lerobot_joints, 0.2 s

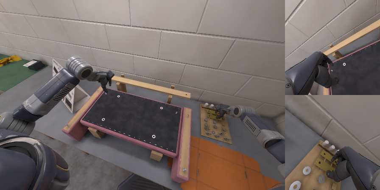R joints 58 63 -94 47 70 -32 4, 607 -466 58, 0 0 -100, 99 -15 0, 19, tips 15 23 125, 16 70 126, 6 43 75, -10 40 66, -22 39 60. L joints 63 71 -72 104 55 -80 33, 524 281 302, 0 0 -100, -100 -1 0, 25, tips 16 -19 124, 15 -74 125, 6 -44 74, -10 -40 66, -21 -39 59. Torso joints 699. Base. Camera 112 12 738, 66 10 -75, 16 -99 0
{"right_j1.pos": 57.8, "right_j2.pos": 63.3, "right_j3.pos": -94.0, "right_j4.pos": 46.8, "right_j5.pos": 69.8, "right_j6.pos": -32.0, "right_j7.pos": 3.6, "right_grip.pos": 20, "right_thumb_x.pos": 15.1, "right_thumb_y.pos": 22.8, "right_thumb_z.pos": 124.6, "right_index_x.pos": 15.6, "right_index_y.pos": 70.5, "right_index_z.pos": 125.9, "right_middle_x.pos": 6.3, "right_middle_y.pos": 43.4, "right_middle_z.pos": 74.5, "right_ring_x.pos": -9.8, "right_ring_y.pos": 40.1, "right_ring_z.pos": 66.5, "right_little_x.pos": -21.6, "right_little_y.pos": 39.3, "right_little_z.pos": 60.0, "left_j1.pos": 63.3, "left_j2.pos": 71.5, "left_j3.pos": -72.2, "left_j4.pos": 103.8, "left_j5.pos": 54.7, "left_j6.pos": -80.0, "left_j7.pos": 33.1, "left_grip.pos": 26, "left_thumb_x.pos": 15.7, "left_thumb_y.pos": -18.8, "left_thumb_z.pos": 124.5, "left_index_x.pos": 14.9, "left_index_y.pos": -74.3, "left_index_z.pos": 125.5, "left_middle_x.pos": 6.3, "left_middle_y.pos": -43.6, "left_middle_z.pos": 73.8, "left_ring_x.pos": -9.7, "left_ring_y.pos": -39.9, "left_ring_z.pos": 65.9, "left_little_x.pos": -21.2, "left_little_y.pos": -39.4, "left_little_z.pos": 59.4, "t1.pos": 699.1, "forward.pos": 0.0, "left.pos": 0.0, "turn_left.pos": 0.0}

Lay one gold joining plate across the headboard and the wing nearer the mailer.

{"right_j1.pos": 56.0, "right_j2.pos": 61.5, "right_j3.pos": -93.1, "right_j4.pos": 43.3, "right_j5.pos": 70.8, "right_j6.pos": -30.3, "right_j7.pos": 0.9, "right_grip.pos": 20, "right_thumb_x.pos": 15.3, "right_thumb_y.pos": 22.8, "right_thumb_z.pos": 124.6, "right_index_x.pos": 15.5, "right_index_y.pos": 71.0, "right_index_z.pos": 126.0, "right_middle_x.pos": 6.2, "right_middle_y.pos": 43.5, "right_middle_z.pos": 74.7, "right_ring_x.pos": -9.8, "right_ring_y.pos": 40.1, "right_ring_z.pos": 66.5, "right_little_x.pos": -21.4, "right_little_y.pos": 39.3, "right_little_z.pos": 60.1, "left_j1.pos": 63.3, "left_j2.pos": 71.5, "left_j3.pos": -72.2, "left_j4.pos": 103.8, "left_j5.pos": 54.7, "left_j6.pos": -79.9, "left_j7.pos": 33.1, "left_grip.pos": 26, "left_thumb_x.pos": 16.1, "left_thumb_y.pos": -18.8, "left_thumb_z.pos": 124.5, "left_index_x.pos": 15.4, "left_index_y.pos": -74.4, "left_index_z.pos": 125.2, "left_middle_x.pos": 6.3, "left_middle_y.pos": -43.6, "left_middle_z.pos": 73.9, "left_ring_x.pos": -9.7, "left_ring_y.pos": -40.1, "left_ring_z.pos": 65.6, "left_little_x.pos": -21.0, "left_little_y.pos": -39.4, "left_little_z.pos": 59.7, "t1.pos": 699.1, "forward.pos": -0.1, "left.pos": 0.1, "turn_left.pos": 0.0}
